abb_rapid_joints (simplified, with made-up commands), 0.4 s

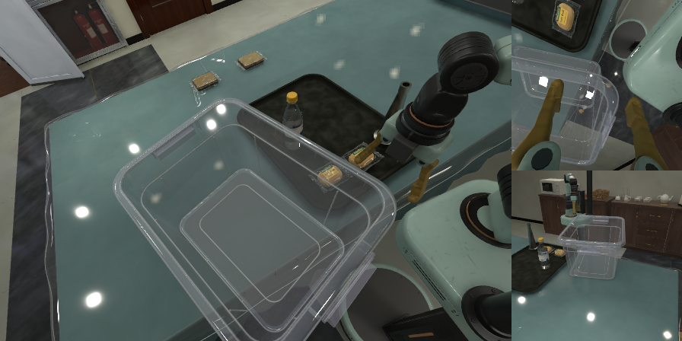R joints -49 -11 110 3 74 120, 195 172 334, 4 11 -99, -95 -31 -7, 100. Torso joints 842. Camera 21 449 756, 58 -11 -81, -38 -91 -14
MoveAbsJ [-48.9,-10.6,110.3,2.9,74.0,120.1], v10, fine, tool0;
g_MoveTo 100.0;
Set_torso [841.7];

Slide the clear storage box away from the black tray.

MoveAbsJ [-67.1,-12.2,113.6,4.1,66.8,134.0], v200, fine, tool0;
